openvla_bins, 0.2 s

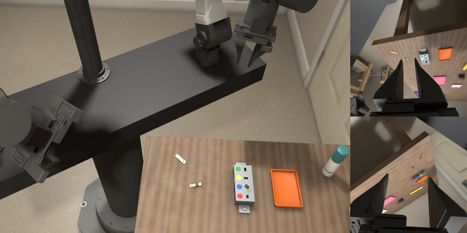R -200 42 631, 56 39 73, 49 -87 9, 75. L 154 -124 769, -20 86 48, 96 26 -7, 22. Camera 708, 0 -62 -79

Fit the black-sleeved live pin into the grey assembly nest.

128 128 128 128 128 128 255 119 147 122 152 154 152 76
